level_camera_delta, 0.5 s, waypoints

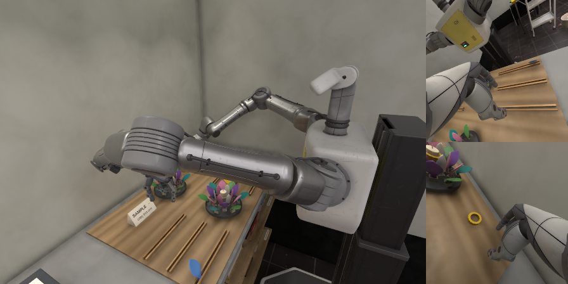R -147 577 1168, 0 100 0, -100 0 -3, 34, tips 13 16 134, 16 86 135, 7 48 80, -11 44 71. L -194 461 608, 0 100 0, -100 0 5, 38, tips 12 -13 134, 16 -88 135, 7 -47 80, -11 -44 71. Base. Camera 641, -1 38 92, 100 3 0

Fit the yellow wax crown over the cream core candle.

R457499426500499500499t500500500i500500499m500500499r500500500 L500500500500500500499t500500500i499500500m500500500r500500500 B500500500
